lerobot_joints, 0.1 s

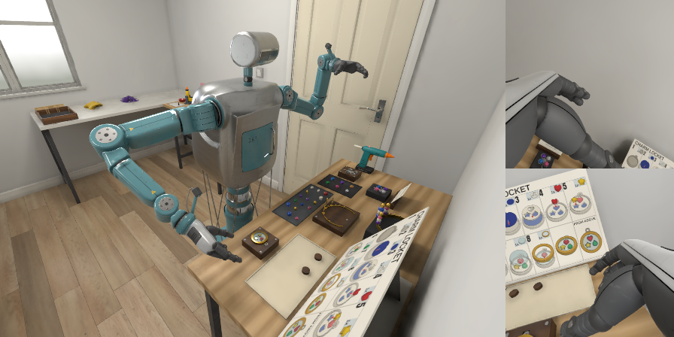R joints 109 109 -134 116 -4 4 140, 414 -409 103, 41 71 -58, 87 -50 0, 54, tips 15 0 125, 15 94 126, 6 44 74. L joints 18 61 62 132 99 -83 90, 353 347 497, 45 -86 -24, -89 -46 -2, 96, tips 15 12 123, 21 -106 124, 4 -106 125. Torso joints 279. Base. Camera 783 -726 636, -59 64 -49, 73 68 0
{"right_j1.pos": 109.1, "right_j2.pos": 109.0, "right_j3.pos": -133.9, "right_j4.pos": 115.9, "right_j5.pos": -4.5, "right_j6.pos": 4.0, "right_j7.pos": 139.6, "right_grip.pos": 56, "right_thumb_x.pos": 15.3, "right_thumb_y.pos": -0.1, "right_thumb_z.pos": 124.7, "right_index_x.pos": 15.3, "right_index_y.pos": 93.6, "right_index_z.pos": 125.6, "right_middle_x.pos": 6.2, "right_middle_y.pos": 43.7, "right_middle_z.pos": 74.1, "left_j1.pos": 18.0, "left_j2.pos": 61.3, "left_j3.pos": 61.7, "left_j4.pos": 131.7, "left_j5.pos": 99.4, "left_j6.pos": -82.9, "left_j7.pos": 90.1, "left_grip.pos": 100, "left_thumb_x.pos": 15.1, "left_thumb_y.pos": 11.9, "left_thumb_z.pos": 123.1, "left_index_x.pos": 21.2, "left_index_y.pos": -105.6, "left_index_z.pos": 124.3, "left_middle_x.pos": 4.1, "left_middle_y.pos": -106.1, "left_middle_z.pos": 125.3, "t1.pos": 279.4, "forward.pos": 0.0, "left.pos": 0.0, "turn_left.pos": 0.0}

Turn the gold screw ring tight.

{"right_j1.pos": 109.0, "right_j2.pos": 109.1, "right_j3.pos": -133.7, "right_j4.pos": 115.8, "right_j5.pos": -4.4, "right_j6.pos": 4.1, "right_j7.pos": 139.5, "right_grip.pos": 56, "right_thumb_x.pos": 15.4, "right_thumb_y.pos": 0.1, "right_thumb_z.pos": 124.7, "right_index_x.pos": 15.3, "right_index_y.pos": 93.3, "right_index_z.pos": 125.6, "right_middle_x.pos": 6.2, "right_middle_y.pos": 43.7, "right_middle_z.pos": 74.2, "left_j1.pos": 18.0, "left_j2.pos": 61.3, "left_j3.pos": 61.7, "left_j4.pos": 131.7, "left_j5.pos": 99.4, "left_j6.pos": -83.0, "left_j7.pos": 90.1, "left_grip.pos": 100, "left_thumb_x.pos": 15.1, "left_thumb_y.pos": 11.9, "left_thumb_z.pos": 123.1, "left_index_x.pos": 21.2, "left_index_y.pos": -105.6, "left_index_z.pos": 124.3, "left_middle_x.pos": 4.1, "left_middle_y.pos": -106.1, "left_middle_z.pos": 125.3, "t1.pos": 279.4, "forward.pos": 0.0, "left.pos": 0.0, "turn_left.pos": 0.0}
